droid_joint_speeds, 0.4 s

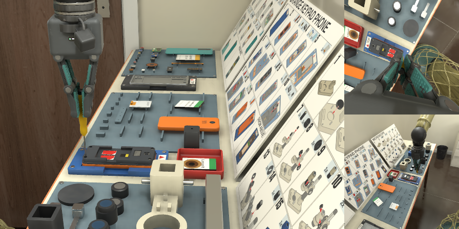R joints 129 39 39 134 -81 -53 160, 523 -156 126, -2 0 -100, -99 -14 2, 6. Torso joints 676. Base. Camera 726 -852 404, -7 92 -39, 100 7 0

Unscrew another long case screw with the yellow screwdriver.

[-0.04, 0.00, 0.01, 0.00, -0.05, -0.01, 0.07, 1.00, 0.002, 0.000, 0.000, 0.000]
